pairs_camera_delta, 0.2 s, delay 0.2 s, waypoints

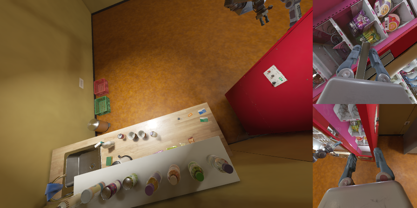R 1052 -791 1009, 55 81 20, -82 56 -4, 42. L 1485 -637 1168, -9 99 11, 82 1 57, 18. Base. Camera 1308, -18 -34 -92

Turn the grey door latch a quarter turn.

R: position x=+0 y=+0 z=+0 rotation rx=+0.3 ry=+0.0 rz=+0.3 | L: position x=+27 y=-1 z=+11 rotation rx=+5.6 ry=+19.9 rz=-9.0 grip=-17 | base forward=+0 left=-1 turn_left=+0.0
